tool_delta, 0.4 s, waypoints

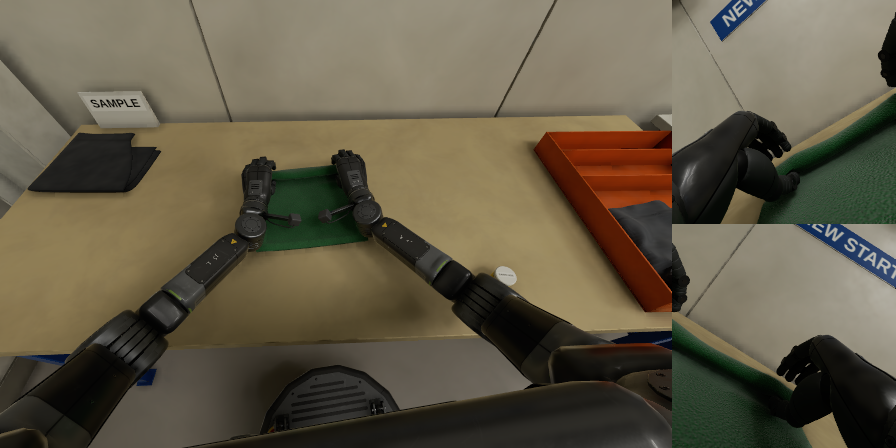R 6 552 598, -25 60 76, -12 -80 59, 29, tips 15 25 124, 21 69 125, 4 68 125, -12 69 121, -28 70 109. L -180 553 572, 3 60 80, 5 80 -60, 28, tips 15 -25 125, 21 -69 125, 4 -68 125, -13 -69 121, -28 -71 109. Base. Head -8 52. Camera 586, 0 81 59, 100 0 0

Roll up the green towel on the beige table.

R500501499500500500499t500501500i500500500m500501500r500500500l500499500 L501500498500500500501t500501499i500499500m500500500r500500500l500500500 B500500500
